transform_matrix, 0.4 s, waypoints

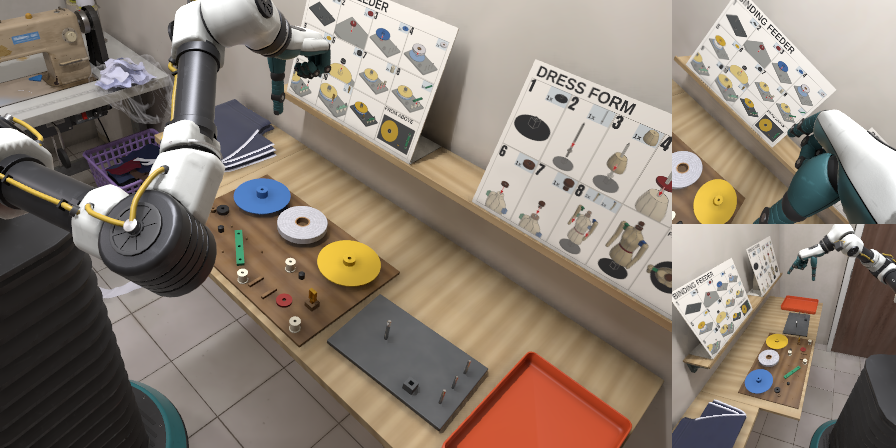R 429 -392 502, 24 -3 -97, 97 4 24, 71, tips 15 -12 123, 15 105 124, 6 43 75, -10 40 66, -21 39 60. Base. Camera -214 -892 919, 64 40 -66, 58 -81 8
matrix: -0.037 0.971 0.238 0.429 0.999 0.044 -0.025 -0.392 -0.035 0.237 -0.971 0.502; gripper: 0.071; thumb: 0.015 -0.012 0.123; index: 0.015 0.105 0.124; middle: 0.006 0.043 0.075; ring: -0.010 0.040 0.066; little: -0.021 0.039 0.060
base: 0.000 0.000 0.000

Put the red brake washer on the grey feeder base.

matrix: 0.143 0.865 0.482 0.517 0.988 -0.154 -0.016 -0.386 0.060 0.478 -0.876 0.387; gripper: 0.072; index: 0.016 0.106 0.124; middle: 0.006 0.044 0.075
